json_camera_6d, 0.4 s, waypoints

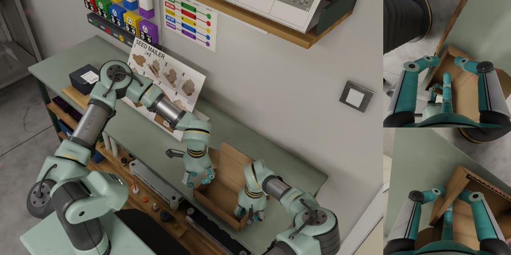R 196 305 1201, -1 69 72, -74 -49 47, 4, tips 0 -13 146, 5 6 140, -5 6 140. L 17 177 1187, 0 69 72, -30 -69 66, 35, tips 0 26 147, 22 -12 146, -22 -13 146. Base. Camera 1106, 0 -69 -72
{"right": {"position": [0.196, 0.305, 1.201], "rotation": [-0.677, 0.528, -0.512, -0.736, -0.492, 0.466], "gripper": 0.004, "thumb": [0.000, -0.013, 0.146], "index": [0.005, 0.006, 0.140], "middle": [-0.005, 0.006, 0.140]}, "left": {"position": [0.017, 0.177, 1.187], "rotation": [-0.955, 0.217, -0.202, -0.297, -0.690, 0.661], "gripper": 0.035, "thumb": [0.000, 0.026, 0.147], "index": [0.022, -0.012, 0.146], "middle": [-0.022, -0.013, 0.146]}, "base": [0.000, 0.000, 0.000]}

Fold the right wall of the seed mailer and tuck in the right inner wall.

{"right": {"position": [0.197, 0.311, 1.209], "rotation": [-0.677, 0.528, -0.512, -0.736, -0.492, 0.466], "gripper": 0.009, "thumb": [0.000, -0.017, 0.146], "index": [0.007, 0.008, 0.140], "middle": [-0.008, 0.008, 0.141]}, "left": {"position": [0.018, 0.177, 1.189], "rotation": [-0.955, 0.215, -0.205, -0.297, -0.691, 0.659], "gripper": 0.035, "thumb": [0.000, 0.026, 0.147], "index": [0.022, -0.012, 0.147], "middle": [-0.022, -0.013, 0.146]}, "base": [0.000, 0.000, 0.000]}
